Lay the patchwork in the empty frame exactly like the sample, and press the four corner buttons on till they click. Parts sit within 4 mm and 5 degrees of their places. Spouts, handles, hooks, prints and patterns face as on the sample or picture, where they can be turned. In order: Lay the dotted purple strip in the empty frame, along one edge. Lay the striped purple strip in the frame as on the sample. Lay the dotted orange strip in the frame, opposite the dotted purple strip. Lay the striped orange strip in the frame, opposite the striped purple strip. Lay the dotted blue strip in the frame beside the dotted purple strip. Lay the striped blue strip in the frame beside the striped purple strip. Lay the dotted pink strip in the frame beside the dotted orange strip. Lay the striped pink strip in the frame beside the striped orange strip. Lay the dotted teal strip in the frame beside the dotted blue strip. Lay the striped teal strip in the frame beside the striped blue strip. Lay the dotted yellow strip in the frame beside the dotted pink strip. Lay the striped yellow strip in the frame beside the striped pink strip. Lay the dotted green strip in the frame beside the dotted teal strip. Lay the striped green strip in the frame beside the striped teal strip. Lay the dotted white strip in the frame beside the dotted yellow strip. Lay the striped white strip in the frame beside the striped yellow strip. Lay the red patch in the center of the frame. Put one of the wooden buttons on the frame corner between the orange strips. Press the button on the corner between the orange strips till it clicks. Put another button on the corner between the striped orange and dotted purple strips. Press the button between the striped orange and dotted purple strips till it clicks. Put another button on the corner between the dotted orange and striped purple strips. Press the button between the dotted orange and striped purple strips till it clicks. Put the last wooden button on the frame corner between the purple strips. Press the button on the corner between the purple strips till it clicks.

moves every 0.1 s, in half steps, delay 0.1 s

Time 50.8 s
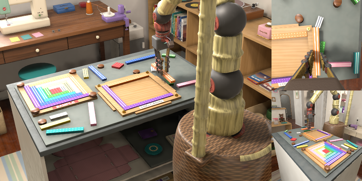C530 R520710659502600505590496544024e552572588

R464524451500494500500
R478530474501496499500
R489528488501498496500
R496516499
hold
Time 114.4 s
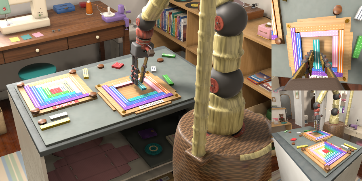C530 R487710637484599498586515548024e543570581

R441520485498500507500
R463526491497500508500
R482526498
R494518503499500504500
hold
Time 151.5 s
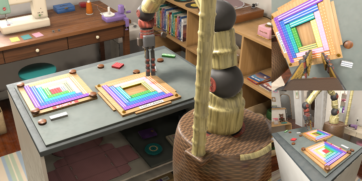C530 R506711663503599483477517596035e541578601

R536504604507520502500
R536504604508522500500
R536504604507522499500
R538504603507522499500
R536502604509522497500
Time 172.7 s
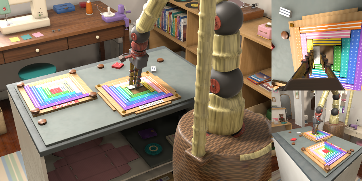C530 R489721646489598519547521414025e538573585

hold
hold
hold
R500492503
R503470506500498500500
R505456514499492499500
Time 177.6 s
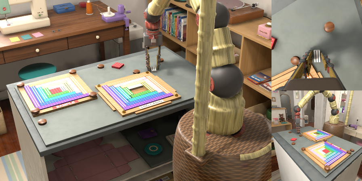C530 R511722696500600500600500506035e541591620

hold
hold
hold
hold
hold
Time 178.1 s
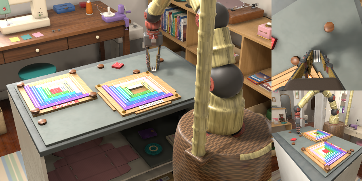C530 R511722696500600500600500506027e541590620

hold
hold
R499500499499500499493
R497482494499498499504
R495462489499496499500
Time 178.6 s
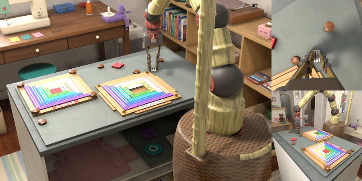C530 R511721695500600500600500507024e541589619

R491454473499492499500
R484460452497488494500
R479472429497484491500
R473480415496480490500
R471492403496478490500
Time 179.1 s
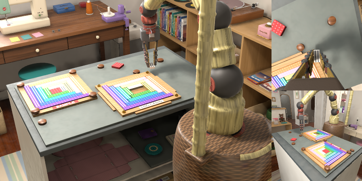C530 R508711683504600499599496517024e541582611

R468500400496478490500
R468504398496478490500
R469504399496478490500
R472504405497478491500
R473506412497480491500
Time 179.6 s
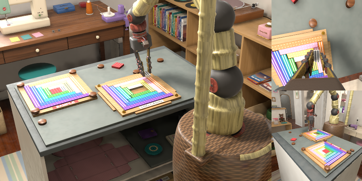C530 R500711657514599499592487536024e537575596

R479514429497482491500
R484526449497484491500
R492530472499490493500
R496528487501496496500
R497518497
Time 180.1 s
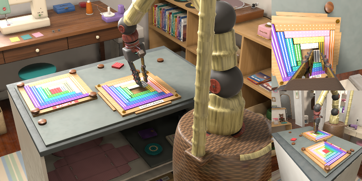C530 R496715642521598501586481548024e532574589

R499508501500500500500
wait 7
R500504503
hold
hold
hold
R501508501
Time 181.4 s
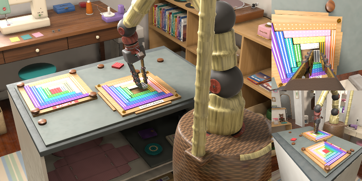C530 R496716642521598502586481548024e531575589

R501514501500500497500
R500514503
R497510506501500499500
R497514506506500503500
R500518503508500506500
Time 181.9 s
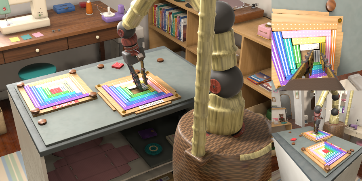C530 R496718643522597503585479548024e530576590

R506516500508498506500
R507518502507498504500
R507518502504500501500
R507516502
hold
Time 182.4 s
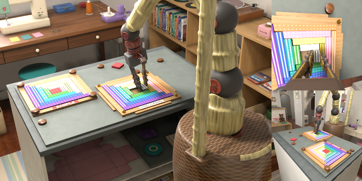C530 R496719642516598510586481547024e533574587

hold
R504508501
R503502500
R503502497
R500502497
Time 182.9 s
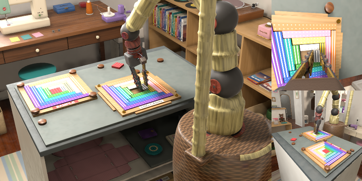C530 R497719642517598509586480547024e533574587

hold
hold
hold
R500502500
R501504499
R501508499
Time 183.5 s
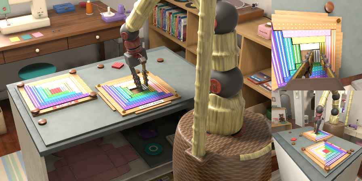C530 R497719642518598510586480547024e533574586

R500512500499500499500
R501512501
R504512501
hold
hold
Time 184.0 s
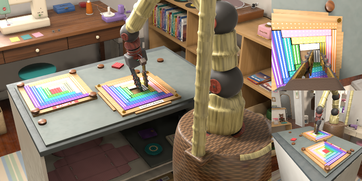C530 R497720642518598510586480547024e532575587

hold
R501506501499500499536
hold
hold
R500504500500500500500
hold
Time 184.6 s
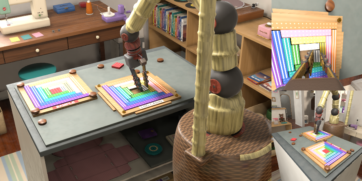C530 R497720642518598509586479547026e532575587

hold
R500502503
hold
hold
hold
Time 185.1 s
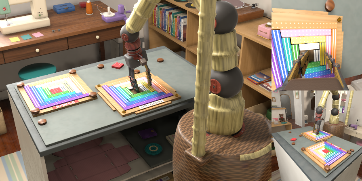C530 R497720642518598509586480547060e532575587

R499492504
R497472508
R491458520499496501500
R482460536497490503500
R473476556496484504500
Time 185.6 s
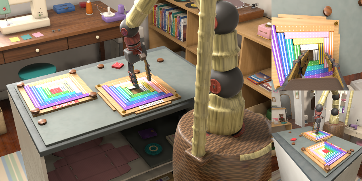C530 R495713645517598509585481550060e534573586

R465492573497480506500
R459502584497480506500
R454502591497480506500
R454504594496478507500
R454504594496478507500
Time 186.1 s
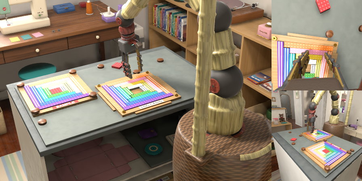C530 R486711664511599508576486563060e530577595

R456504595496478507500
R453502595497480506500
R454504594496480504500
R454504594496478504500
R454508591496478507500
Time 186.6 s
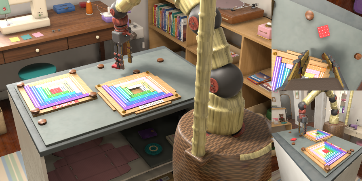C530 R474711688505600504563494577060e524589611

R457510585496478507500
R465518573496480504500
R472528557497484503500
R481534538497488503500
R490532521
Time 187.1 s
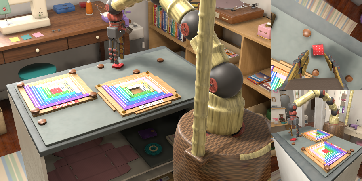C530 R465715707501600499549500587060e518607626

R496522510501498501500
hold
hold
hold
hold
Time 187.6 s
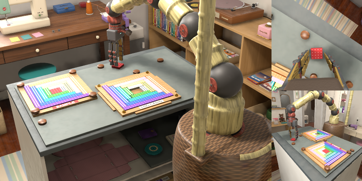C530 R464718708501600500547500588060e517611628

R499504501
hold
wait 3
R500510500
R500518500
R500524500
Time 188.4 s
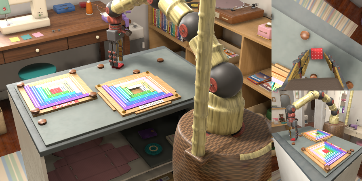C530 R464719708500600500547500588060e517611629

R499520501
R499512501
hold
hold
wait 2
R501504501499500501484
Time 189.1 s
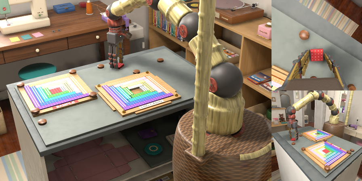C530 R464722708501600500547500588060e516613629

hold
hold
R499502501
hold
hold
